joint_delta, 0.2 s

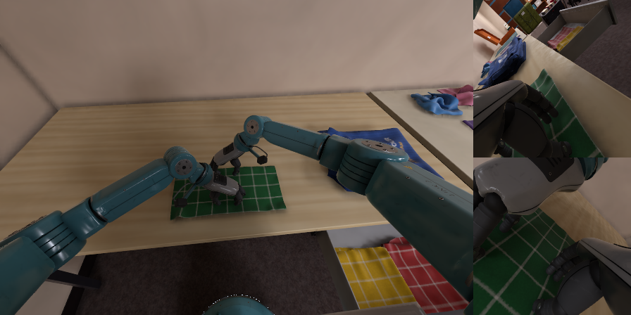R joints 74 14 -81 59 98 -56 -56, 547 -10 801, 0 -1 -100, 2 100 -1, 42, tips 15 18 124, 21 75 125, 4 75 125. L joints 54 22 -64 93 71 -64 -36, 434 -6 800, 0 -2 -100, 2 100 -2, 42, tips 15 -18 124, 21 -75 126, 4 -75 125. Torso joints 277. Base. Head -6 49. Camera 158 -8 1330, 66 -7 -75, -10 -99 0

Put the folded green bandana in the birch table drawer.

R492494502485499504488501t500499500i500500500m500500500 L494498498490499507491501t500500500i500500500m500500500 B500500500
